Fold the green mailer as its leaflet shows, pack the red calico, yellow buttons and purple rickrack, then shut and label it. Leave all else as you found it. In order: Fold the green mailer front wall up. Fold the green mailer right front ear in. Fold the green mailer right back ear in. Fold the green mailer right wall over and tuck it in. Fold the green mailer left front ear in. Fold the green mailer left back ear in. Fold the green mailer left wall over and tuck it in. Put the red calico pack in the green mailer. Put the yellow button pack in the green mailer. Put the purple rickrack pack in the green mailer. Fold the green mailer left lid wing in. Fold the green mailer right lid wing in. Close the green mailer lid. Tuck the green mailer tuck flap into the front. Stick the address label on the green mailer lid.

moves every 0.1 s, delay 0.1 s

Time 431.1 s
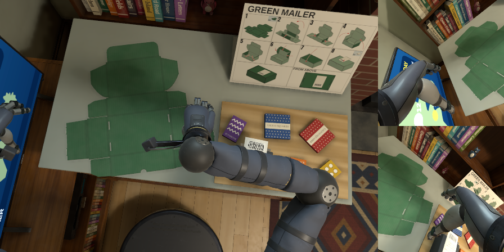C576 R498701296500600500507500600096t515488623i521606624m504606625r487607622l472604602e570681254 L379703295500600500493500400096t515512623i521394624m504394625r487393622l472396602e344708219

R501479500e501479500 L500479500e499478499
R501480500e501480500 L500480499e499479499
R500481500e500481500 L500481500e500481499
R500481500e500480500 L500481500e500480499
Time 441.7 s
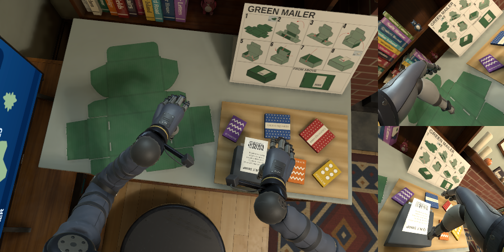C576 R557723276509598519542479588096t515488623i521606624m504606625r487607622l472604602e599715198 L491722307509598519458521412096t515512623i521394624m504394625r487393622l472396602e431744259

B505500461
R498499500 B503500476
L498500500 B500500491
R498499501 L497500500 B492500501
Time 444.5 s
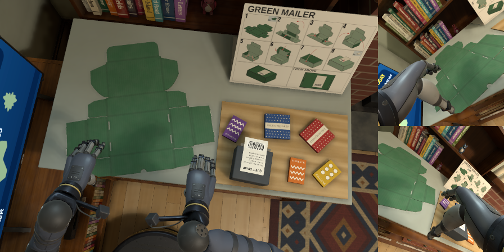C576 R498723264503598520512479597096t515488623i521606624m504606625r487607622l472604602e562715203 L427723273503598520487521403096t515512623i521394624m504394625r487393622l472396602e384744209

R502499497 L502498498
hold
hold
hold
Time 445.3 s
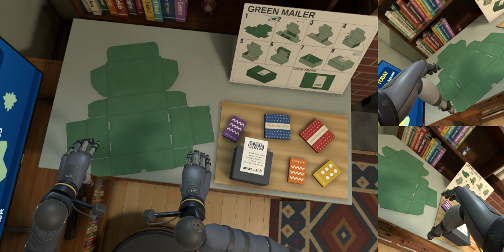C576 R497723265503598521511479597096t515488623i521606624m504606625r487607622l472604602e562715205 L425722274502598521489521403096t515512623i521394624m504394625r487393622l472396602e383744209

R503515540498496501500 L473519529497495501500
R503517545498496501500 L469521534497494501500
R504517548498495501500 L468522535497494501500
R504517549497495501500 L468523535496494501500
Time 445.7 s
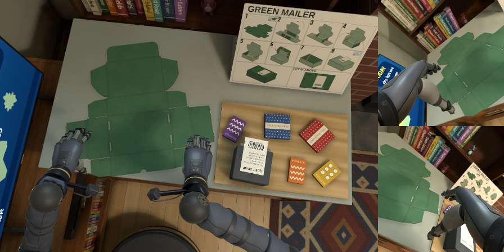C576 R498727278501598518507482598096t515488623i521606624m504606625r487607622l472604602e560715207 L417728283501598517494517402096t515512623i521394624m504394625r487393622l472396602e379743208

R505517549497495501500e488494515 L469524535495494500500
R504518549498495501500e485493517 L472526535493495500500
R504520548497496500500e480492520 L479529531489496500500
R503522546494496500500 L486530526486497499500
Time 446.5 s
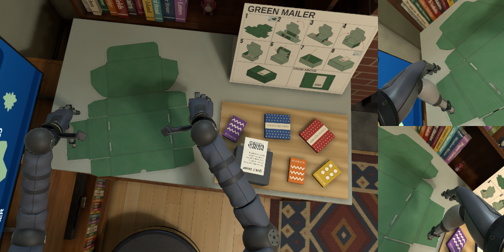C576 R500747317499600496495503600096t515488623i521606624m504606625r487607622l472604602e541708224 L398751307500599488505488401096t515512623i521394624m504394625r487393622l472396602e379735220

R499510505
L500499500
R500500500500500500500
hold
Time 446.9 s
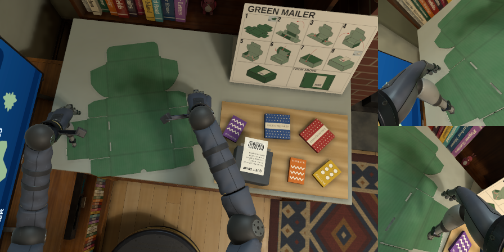C576 R500752320501599486495514599096t515488623i521606624m504606625r487607622l472604602e532705229 L398752307501599486505486401096t515512623i521394624m504394625r487393622l472396602e379734221

R500500500
R500501500 L500501499
R500509499 L501509499
R499517499 L501517500
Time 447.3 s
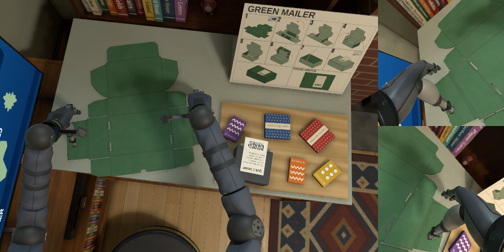C576 R500752320501599486495514599096t515488623i521606624m504606625r487607622l472604602e532705229 L398752308501599486505486401096t515512623i521394624m504394625r487393622l472396602e379735220

R498522498 L502522499
R497520497 L503520497
R497512492 L505512493
R495504488 L505504490
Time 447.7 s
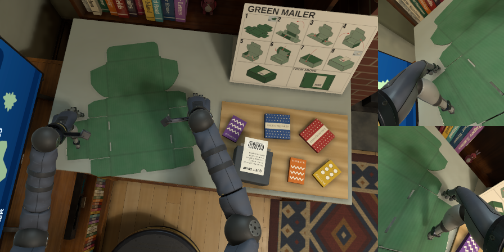C576 R500759320501599486495514599096t515488623i521606624m504606625r487607622l472604602e531708228 L398759307501599486505486401096t515512623i521394624m504394625r487393622l472396602e379737218

R492503484499501500500 L499504490500501500500
R488503482499502500500 L490503491499502500500
R483503478499503500500m501497501 L482503491498503500500m500504501
R480503475499503500500 L478503490498503500500
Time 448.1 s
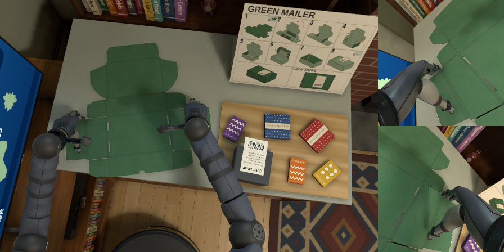C576 R496761314501599487496513599096t515488623i521606624m504609625r487607622l472604602e534712225 L398761304500599488504488401096t515512623i521394624m505391624r488393622l472396602e378739214

R477502472498503500500m501496501e505509493 L475503489499503500500m499504501
R476502470498504500500m501496501 L474502489498504500500m499504501
R475503468498504500500m501495501 L473502488498504500500
R474503468498504500500 L472502488498504500500m499503501
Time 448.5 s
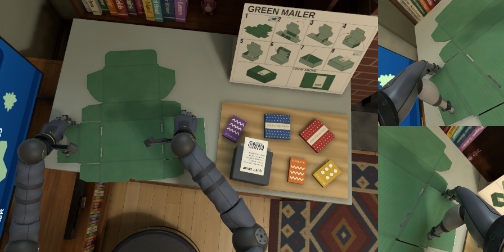C576 R488761305500599488500512599096t515488623i521606624m504608625r487607622l472604602e537716221 L390761300500599488499488401096t515512623i521394624m505393625r487393622l472396602e371740210

R473503467498504500500m501496501 L473503488499504500500
R474503468497504501500 L474503488499503500500m498503501
R476503470498503501500 L476502489498503500500
R478503473498503500500 L478502490498503500500
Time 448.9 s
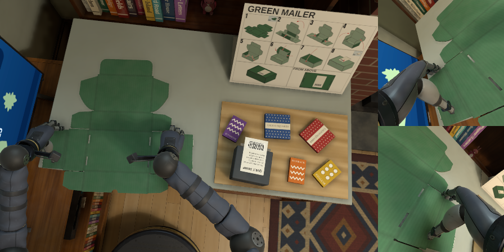C576 R476761290499599488507512599096t515488623i521606624m504605625r487607622l472604602e535722218 L378761295499599488493488401096t515512623i521394624m505394625r487393622l472396602e364739204

R480502477498503500500m500499501 L481503491498503500500m499502501
R483503481498502500500 L484503493
R491503489e497501500 L490503496498501500500
R497501496m500500501 L495501498
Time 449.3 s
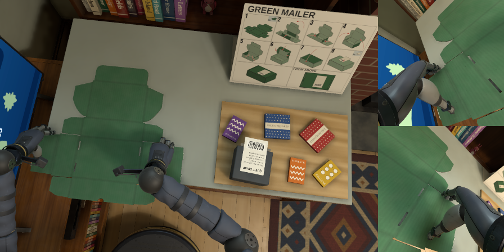C576 R468761280498599488511512599096t515488623i521606624m504605626r487607622l472604602e532725217 L370761291499599488489488401096t515512623i521394624m504394625r487393622l472396602e359738201

R501494501 L497493501m499502501
R503484503 L497483504
R504477505 L497477506m500499500
R505477505m500501499 L497477506m501498499
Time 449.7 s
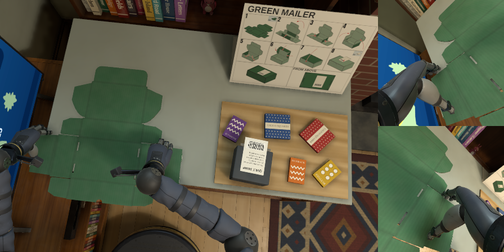C576 R468758280499599487511513598096t515488623i521606624m504605626r487607622l472604602e532723218 L369757292499599486488486402096t515512623i521394624m503396626r487393622l472396602e358737202

R503485503 L498485504
hold
hold
L500500499
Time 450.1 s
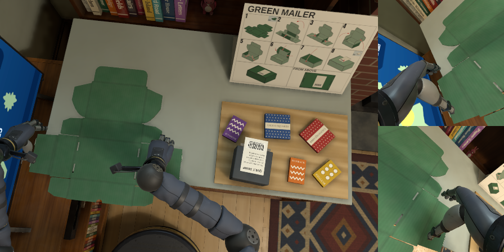C576 R469751281498599487511514598096t515488623i521606624m504606626r487607622l472604602e532721220 L368751293499599486488486402096t515512623i521394624m504394625r488393622l472396602e357734206

R502501500 L501501499
R507506502501500500500 L506506500502500500500
R513512504502500500500 L512513501503499500500
R512516503503499500500 L511517501503499500500
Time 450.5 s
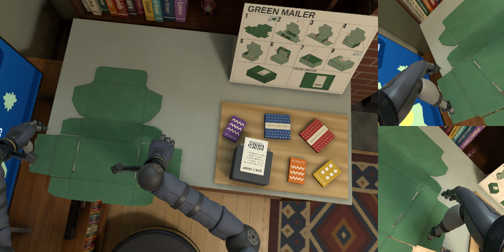C576 R470752282498599487511513598096t515488623i521606624m504606625r487607622l472604602e533721219 L369752293499599487488487402096t515512623i521394624m504394625r487393622l472396602e357735205

R508518502 L508518500
R502518500 L504517499
R498516498 L503515498
R494509496 L504510495
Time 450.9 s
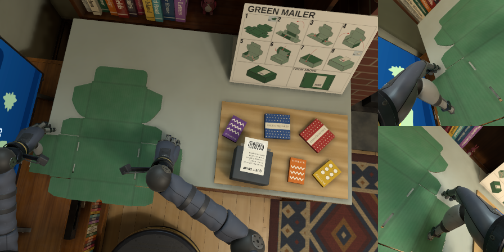C576 R474760283499599489510511599096t515488623i521606624m504606625r487607622l472604602e536724216 L372759294499599489489489401096t515512623i521394624m504394625r487393622l472396602e360738202

R492504494 L505504493
R491503494 L502504493
R491503496 L496503496
R491503496499501500500 L492503497m501504501
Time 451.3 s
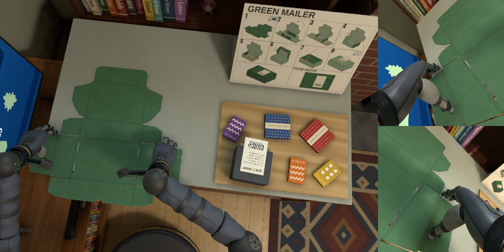C576 R471761281499600491511509599096t515488623i521606624m503608625r487607622l472604602e535725215 L374761292499600491489491401096t515512623i521394624m503391624r488393622l472396602e360740199

R490503495m501497501e495499503 L491503498
R490502495e495498503 L491503498m499505502
R492502497m502496501 L491503498499501500500m499505502
R493503498 L492503499m499505502
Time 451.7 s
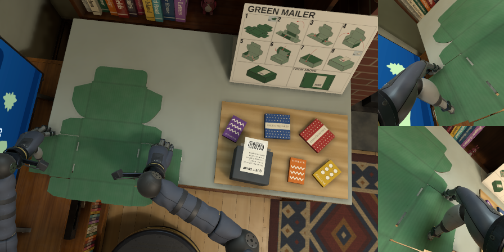C576 R468761280499600491512509599096t515488623i521607624m503608625r487607622l472604602e533725216 L371761291499600491489491401096t515512623i521394624m505391624r487393622l472396602e359739198

R495503497m502496501 L494503499498500500500m498505501
R496503498i501499500
R498501499 L498502500
R501493501 L497494502m498504501
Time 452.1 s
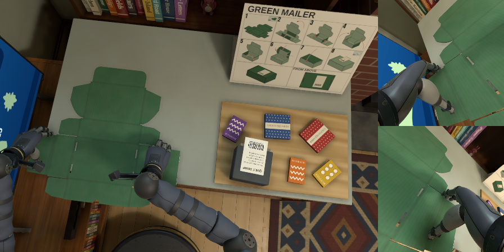C576 R466761279499600491512509599096t515488623i521606624m504607625r487607622l472604602e531725216 L369761291499600491488491401096t515512623i521394624m505394625r487393622l472396602e358739198

R505483503 L496484504
R507476505m499500500 L496476506m500499500
R507476504m499502499 L498476505m501497499
R505485502i499501500 L499485503
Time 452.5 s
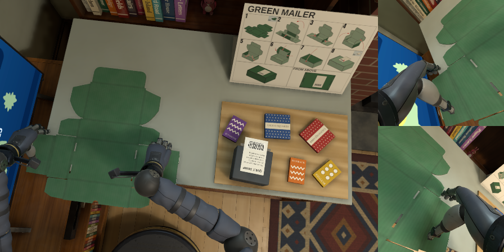C576 R467755280499600490512510599096t515488623i522605624m505604626r487607622l472604602e532723218 L368756292499599490488490401096t515512623i521394624m503397626r487393622l472396602e356736201

R502495501 L499495501
Lm500499500
hold
R500500501500501501500t500504501i500496501m500495500r500496500l500497502 L502499498t500496501i500504501m500504500r500504500l500503502
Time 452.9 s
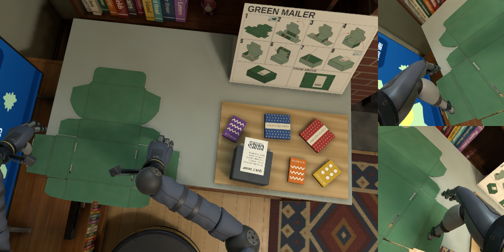C576 R469752281499599490512510599096t515488623i521606624m504606625r487607622l472604602e533722219 L367752293499599490488490401096t515512623i521394624m504394625r487393622l472396602e356735203

R501499505499504504500t500512501i500488501m500487500r500488500l500491505 L509499487499502500500t500488501i500512501m500512500r500512500l500509505
R502499509497506508500t500511501i500487501m500487500r500488500 L517499474499505501500t500488501i500512501m500512500r500512500
R502498513496509512500t500513500i500487500m500487500r500488500l501491504 L525499463498508501500t500487500i500512500m500512500r500512500l501509504
R503498515496511514500t500506500i500498500m500499500r500493500l501493503 L529499457497509501500t500492500i500506500r500506500l501508503
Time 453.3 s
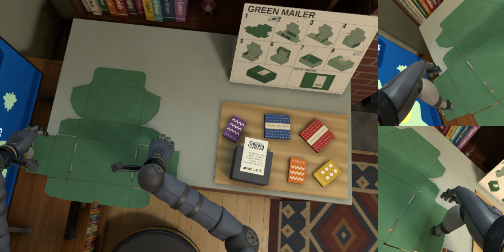C576 R469752283492599488516513598083t515497624i521595625m504595625r488597622l472597606e532722219 L371752288498599489485489402083t515502624i521405626m504403625r488403622l472403606e355736200

R503498515496511515500t500511500i500495500m500497500r500492500l501493502 L531499455497509500500t500490501i500505501m500503500r500507500
R503498515496511515500t500504500i500496500m500497500r500497500 L531499454497509500500t500496500i500503500m500503500r500503500l500505501e503510477
R503498516496512514500t500510500m500496500r500497500 L531499454497509501500t500493500i500503500m500502500r500504500
R503498516496512514500t501523498i500488500m500492500 L531498454496509501500t501482498i500509499m500505499
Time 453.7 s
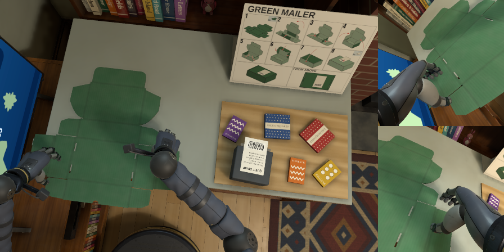C576 R469751288472595485526522594069t515507624i521590625m504591625r488588622l473589609e531724218 L382751271496599487474486404068t515493625i521411626m504410625r488411622l473410609e355741189

R503499516496512515500t500503500i500498500m500499500 L532498454496509500500t500501500i500499500m500501500r500502500
R503499515497511515500t500494500m499499500r500499500 L531500455497509500500i500499500m500502500e491497482
R503499515496511514500 L526506462497508500500i500497500e488495481
R502499515496512514500 L519513470497506500500m500502500
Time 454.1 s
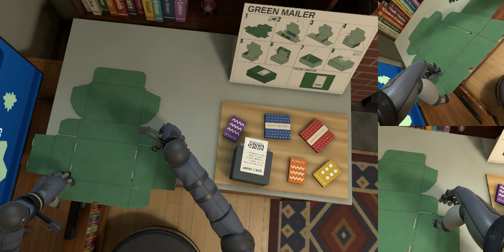C576 R469750296447584487536536586053t515516624i521583625m504586625r488587622l473588609e530725217 L396750249492598484461482410059t515487625i521414626m504413625r488414622l473412609e354742180

R502499515496512515500t500497500 L511519483498503500500m500501500
R503500515496512515500 L505522493
R502499515496511514500 L501523498502500499500
R501500515496511514500e497501500 L500523499504500498500
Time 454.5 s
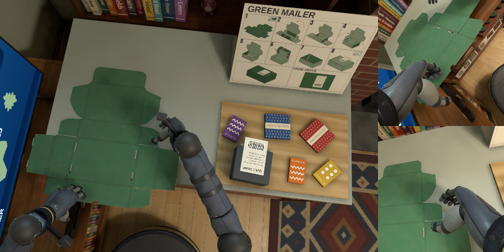C576 R470749302431572491540548578061t515509624i521585625m504586625r488586622l473588609e527726217 L401756241490598482456479413063t515492625i521414625m504414625r488414622l473412609e353742173

R502499514496512514500 L499523500506500497500
R503499514496512515500 L499522500506500497500
R502500514496511515500 L499514500504500498500
R501500515496511514500 L499505500502500499500
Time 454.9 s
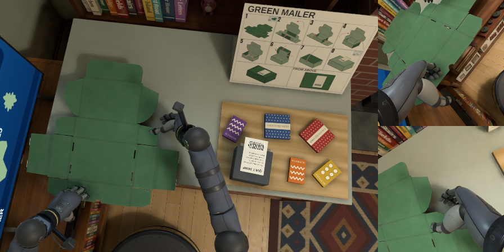C576 R470748309415553502540563566062t515508624i521585625m504586625r488586622l473588609e526727217 L402767241494599489455487412062t515492625i521415625m504415625r488414622l473412609e354742162

R501499515496512514500
R501500515496512515500
R501500514496512515500
R501500514496511514500
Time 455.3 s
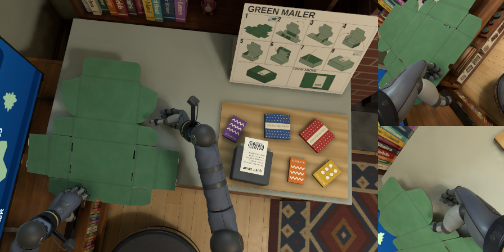C576 R470747316407533514535575555062t515508624i521585625m504586625r488586622l473588609e522727217 L401768241495599491455489411062t515492625i521415625m504415625r488414622l473412609e354742160

R500500512496510512500
R500499510497509510500 Lm500499501
R500500506499505506500
R500500502
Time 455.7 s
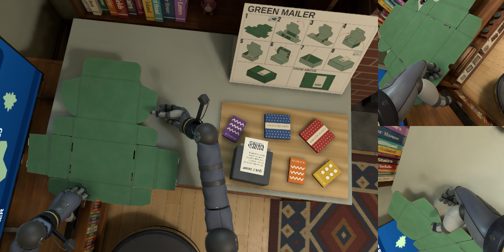C576 R470746322405517527528584546062t515508624i521585625m504586625r488586622l473588609e519728217 L401768241495599491455489411062t515492625i521415625m504415625r488414622l473412609e354742160

hold
Lm500498500
R498500500
R490500501
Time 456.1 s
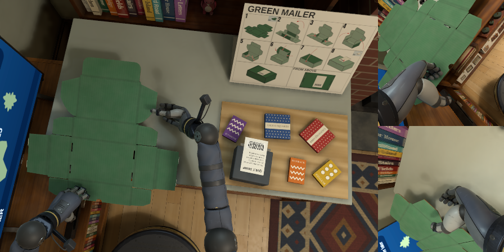C576 R470746323405515528527585546062t515508624i521585625m504586625r488586622l473588609e518728217 L401768241495599491455489411062t515492625i521415625m504415626r488414622l473412609e354742160

R480499502
R474499503
R474498502e491494505 L500498500
R483495500502498498500e500495504 L501485498498500501500
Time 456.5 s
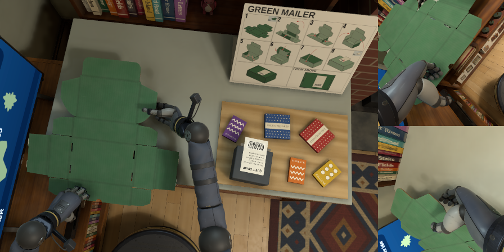C576 R461746323405515528527585546062t515508624i521585625m504586625r488586622l473588609e514727219 L401768241495599491455489411062t515492625i521415625m504415626r488414622l473412609e354742160

R493494497503496497500e506497502 L503471499497500501500
R499493497504496497500e507499501 L511467511
R501493497503496497500 L519471526500500500500m500501500
R500495498502497498500i501500500 L525481539502500499500
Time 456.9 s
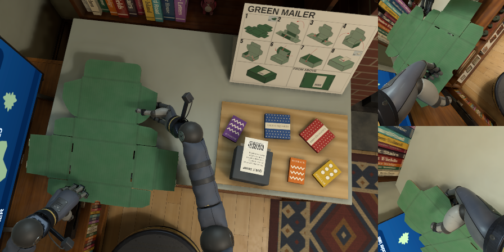C576 R458744323405518525528582550062t515508624i521585625m504586625r488586622l473588609e516725220 L403759242494599488455487412063t515492625i521415625m504413626r488414622l473412609e354743169

L527491545503500498500
L526499544504500498500
L524504539504500498500
L516513525503500499500
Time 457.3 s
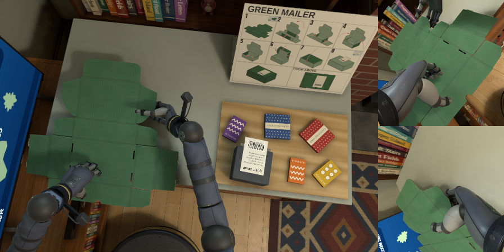C576 R458743322404519522528580552062t515508624i521585625m504586625r488586622l473588609e516725220 L415754262496600492455491411063t515492625i521415625m504414626r488414622l473412609e363745189

L507521511e509506494
L501525502
L500522500
Ri500499500 L500518498
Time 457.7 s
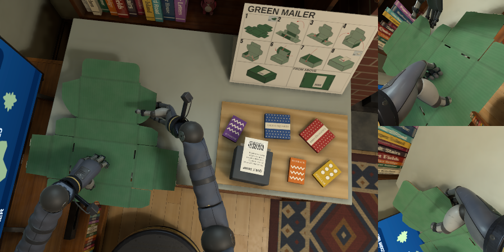C576 R458743322404519522528581552063t515508624i521586625m504586625r488586622l473588609e516725220 L419760267497600495455494411062t515492625i521415625m504415625r488414622l473412609e367746191

hold
Rm501499500 Lm500498501
Ri500497500 Lm500497501
R500499501501500500500m501498500
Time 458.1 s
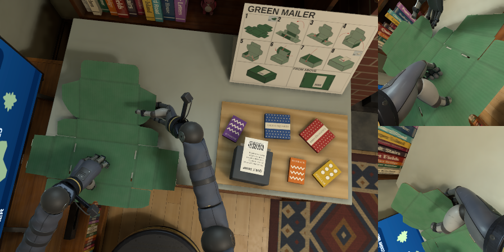C576 R458742322404519522528580552064t515508624i521588625m504587625r488586622l473588609e516725220 L419762268498600498455497411061t515492625i521415625m504416625r488414622l473412609e367747189

R499494497504497498500i500496500 Li501498501m500496501
R499489492507493495500i500496501
R498484488509490493500i500496501
R497483486510488492500i500496501 Lm501495501
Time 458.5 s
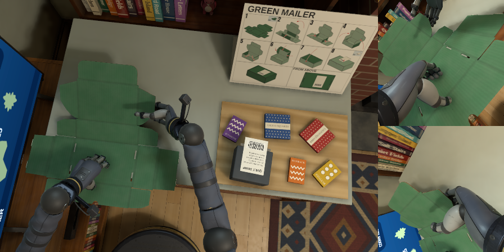C576 R458739319404522518528575560063t515508624i521587626m504586625r488586622l473588609e518726219 L419762267499600498455497411061t515492625i520415625m504416625r488414622l473412609e367747189

R497483483512487492500i500496500m500498500e515502496
R498485481512488492500i500496500e523500496 L499512498496501502500
R499486480512488492500e527498496 Li501498501
R499487479513488492500e524498495 Lm500495502
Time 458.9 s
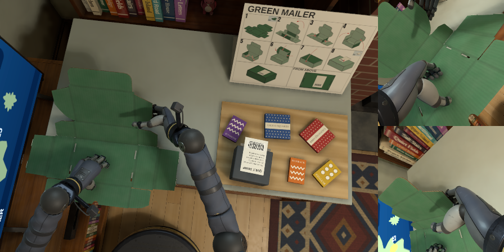C576 R457732310405532506525560576062t515508624i521585626m504586625r488586622l473588609e525726217 L419762267499600498455498411062t515492625i521415625m504415625r488414622l473412609e367747188

R499489478513489492500m499498500e520502492 Li501497500m500495501
R498491477513490492500i500498499
R498493476514491492500
R498495475515492493500 Lm499496501
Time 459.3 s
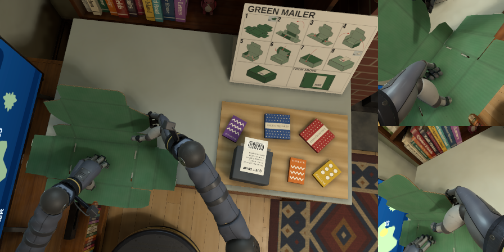C576 R457728301409542499519543588061t515508624i521584626m504585625r488586622l473588609e533727214 L419762267499600498455498411063t515492625i521415625m505414625r488414622l473412609e367747188

R499497474515492493500i500499500 Li502498501
R499498473515492493500
R498501469516493494500i499500500
R497505467517494495500m501499500
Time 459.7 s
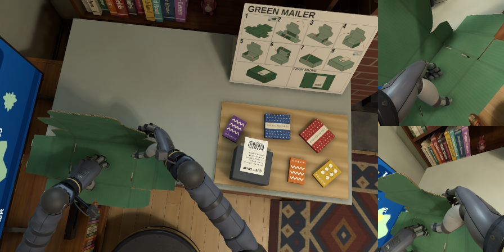C576 R456726290414552500512520597062t515508624i521584625m503585625r488586622l473588609e540731208 L419762267499600498455498411063t515492625i521415626m504414625r488414622l473412609e367747189

R497508468516495496500 Li502497500
R498509471514495497500i501500500
R498511475512496498500
R498513478511496498500i501501500 Lm499497502
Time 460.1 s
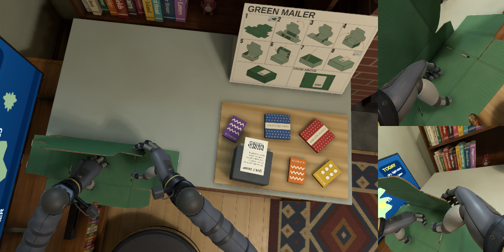C576 R456729275418557507504493600062t515508624i521585625m504586626r488587622l473588609e546736196 L419762267499600498455498411063t515492625i521415625m504414625r488414622l473412609e367747189

R498513480510497498500
R498512482509497498500
R498508489505498499500m500498499r500499500
R499503497 Li501497500
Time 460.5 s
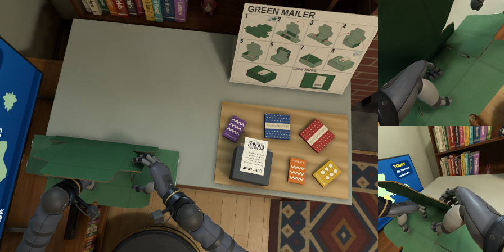C576 R455734266420558512499479598062t515508624i521585625m504586626r488587622l473588609e549740186 L419762267498600498455498411063t515492625i521415625m504414625r488414622l473412609e367747189

hold
Rr500498500
hold
Lm500497502
hold
Rm499499500
Li500498500
Rm499499501
Lm500498502
Rm500500501
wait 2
